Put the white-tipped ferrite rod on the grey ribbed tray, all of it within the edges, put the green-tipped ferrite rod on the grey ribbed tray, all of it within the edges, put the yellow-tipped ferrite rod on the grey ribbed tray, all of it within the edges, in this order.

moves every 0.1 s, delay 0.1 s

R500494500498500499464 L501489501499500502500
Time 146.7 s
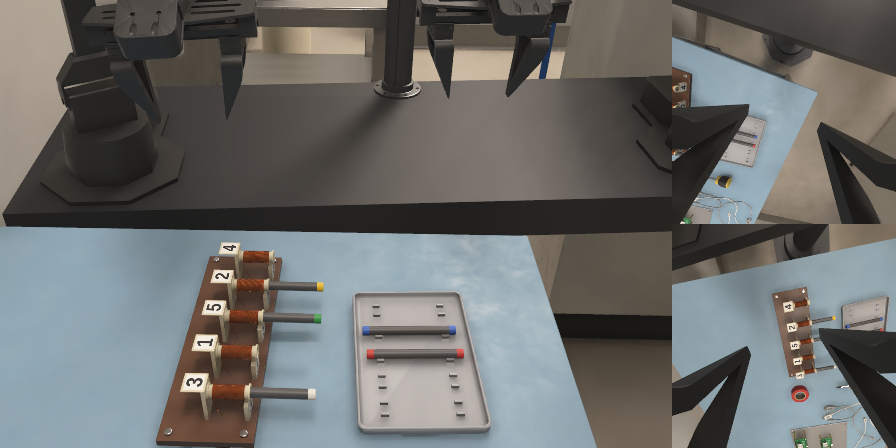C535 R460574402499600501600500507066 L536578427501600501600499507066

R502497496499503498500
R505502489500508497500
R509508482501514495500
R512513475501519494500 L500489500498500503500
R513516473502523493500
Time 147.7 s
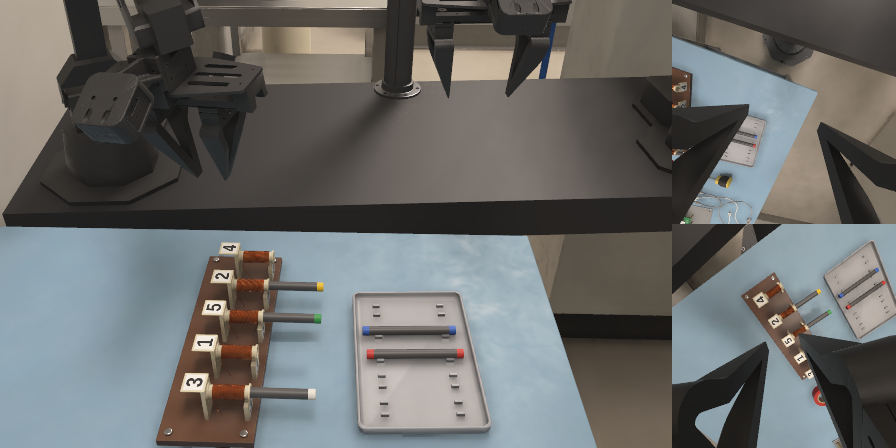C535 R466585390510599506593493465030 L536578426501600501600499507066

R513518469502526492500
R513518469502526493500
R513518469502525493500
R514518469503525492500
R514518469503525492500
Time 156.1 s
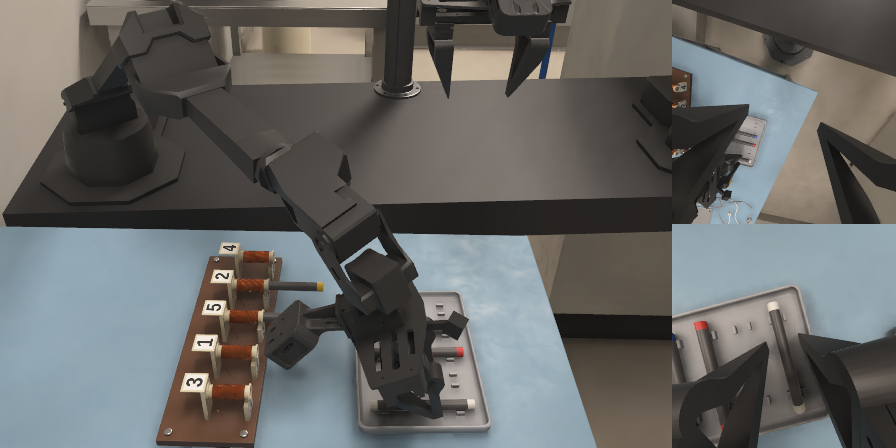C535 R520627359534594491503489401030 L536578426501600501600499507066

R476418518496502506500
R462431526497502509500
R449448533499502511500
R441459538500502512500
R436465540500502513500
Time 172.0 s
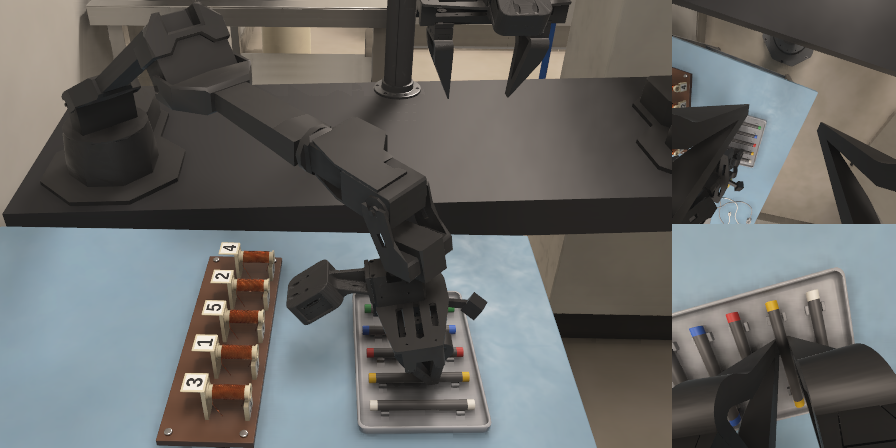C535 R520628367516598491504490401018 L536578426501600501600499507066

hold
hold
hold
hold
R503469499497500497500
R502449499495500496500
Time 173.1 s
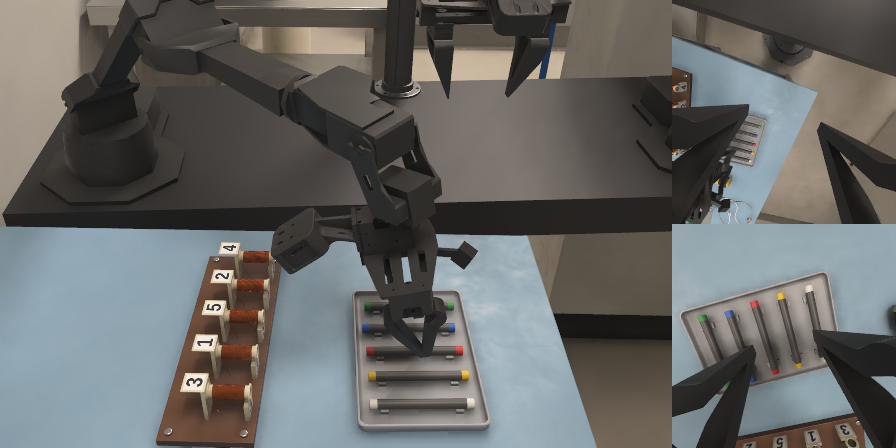C535 R516613371516598491503490401064 L536578426501600501600499507066

R484432515
R489448510
hold
hold
hold
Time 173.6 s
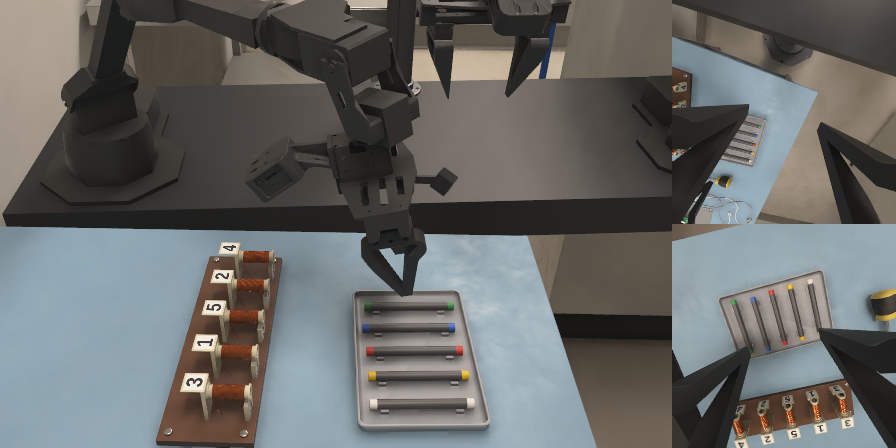C535 R512600375516598491504490401066 L536578426501600501600499507066

hold
hold
hold
hold
hold
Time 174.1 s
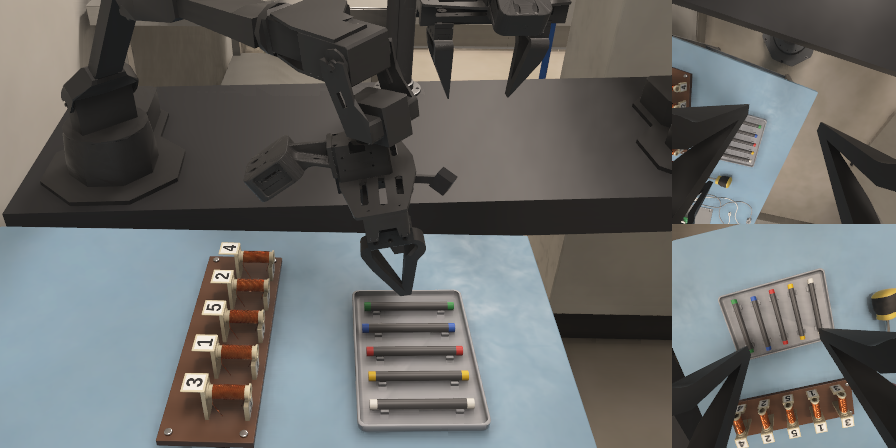C535 R512600375516598491504490401066 L536578426501600501600499507066

hold
hold
hold
hold
hold
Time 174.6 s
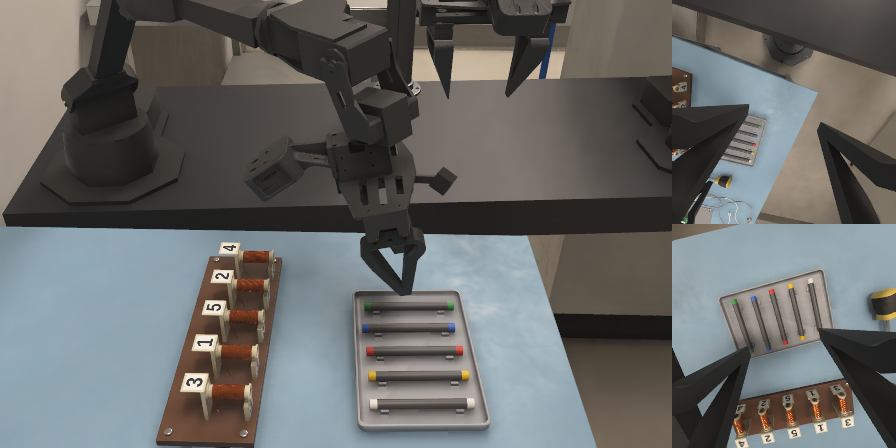C535 R512600375516598491504490401066 L536578426501600501600499507066

done
